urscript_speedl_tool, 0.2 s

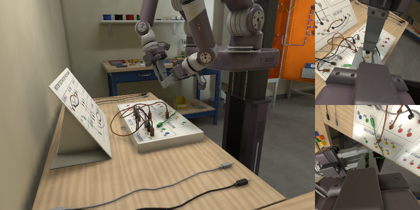R 20 168 882, 35 89 -30, -67 46 58, 12. L 37 188 868, -62 58 53, 66 0 76, 30. Base. Camera 1210, -1 31 95, 100 3 0

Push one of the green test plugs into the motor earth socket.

speedl(in_tool([0.000, 0.000, 0.000, 0.00, 0.00, 0.00]), a=5) # right
rq_move(255) # right
speedl(in_tool([-0.012, -0.034, -0.097, 0.06, -0.23, 0.02]), a=5) # left
rq_move(174) # left
set_base([0.000, 0.000, 0.00])
